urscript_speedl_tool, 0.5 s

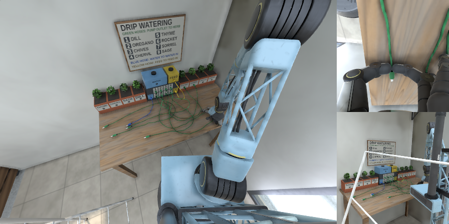R 381 802 507, 14 98 15, -45 -7 89, 0, tips 0 -15 155, 30 117 163, 0 8 157, -30 112 168. Base. Head -2 54. Camera 1605, 0 81 59, 100 0 0

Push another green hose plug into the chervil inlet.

speedl(in_tool([0.000, 0.000, 0.000, 0.00, 0.00, 0.00]), a=5)
rq_move(255)
set_thumb([0.000, 0.003, 0.001])
set_index([0.000, -0.010, 0.006])
set_middle([0.000, -0.004, 0.001])
set_ring([0.000, -0.008, 0.006])
set_base([0.000, 0.000, 0.000])
set_head([0.00, 0.00])
